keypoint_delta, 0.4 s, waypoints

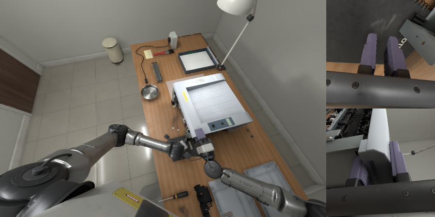R 183 572 121, -25 4 97, -1 -100 4, 27. L 119 772 65, 28 94 20, 77 -35 53, 15. Base. Head 24 66. Camera 827, 0 91 41, 100 0 0

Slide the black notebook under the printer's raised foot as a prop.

R499501497500473501500527499 L499501496500500500500500500 B500500500 E499500
